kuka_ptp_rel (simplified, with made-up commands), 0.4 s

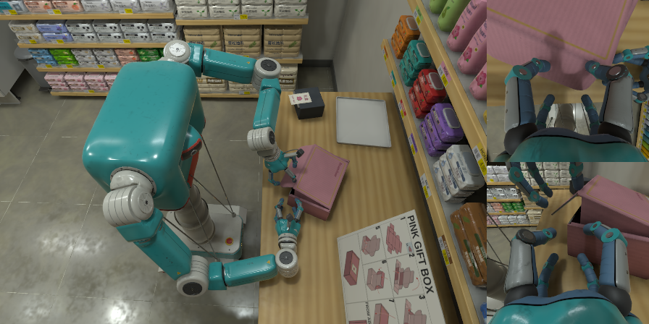R joints 21 23 -13 82 -76 76 -125, 453 -116 917, 2 98 -19, 71 -14 -69, 50, tips 0 -31 123, 38 0 124, 0 32 123, -32 0 123. L joints 79 18 -73 100 -125 93 49, 440 -21 976, 41 -1 -91, 64 -71 30, 70, tips 0 42 123, 42 0 123, 0 -42 123, -42 0 123. Torso joints 493. Base. Camera 381 -563 1891, -9 54 -84, 99 9 -5

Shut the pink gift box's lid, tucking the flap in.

R: SET_index({index_x -3.8, index_y 0.0, index_z -2.9})
L: PTP_REL {A1 0.05, A2 0.02, A3 0.06, A4 0.00, A5 0.07, A6 0.04, A7 -0.03}
L: GRIP(72.7)
L: SET_thumb({thumb_x 0.0, thumb_y 1.0, thumb_z -0.1})
